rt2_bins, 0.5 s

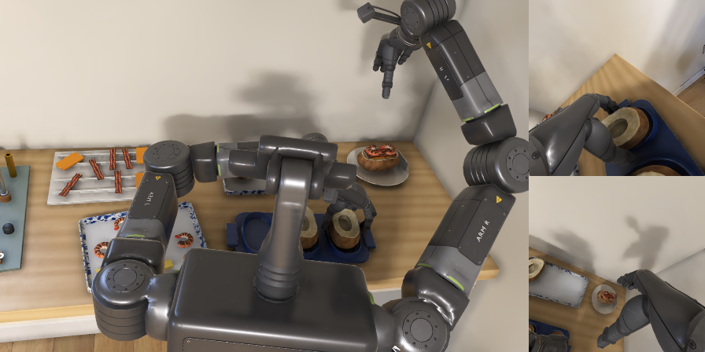R 560 -203 1226, 0 0 -100, 100 0 0, 96, tips 15 -12 123, 21 106 124, 4 106 125, -13 107 122, -28 104 102. L 437 -183 904, 0 0 -100, -14 99 0, 78, tips 15 1 125, 24 -91 126, 7 -92 126, -10 -40 59, -22 -41 53. Base. Camera -426 58 1732, 77 -3 -63, 5 -99 11

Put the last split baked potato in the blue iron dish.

0 128 128 128 128 128 128 0 128 128 128 128 128 128 128 128 128 128 128 128 128 128 128 129 129 146 128 128 128 54 128 126 128 128 128 128 128 128 128 128 128 131 128 129 131 128 128 128
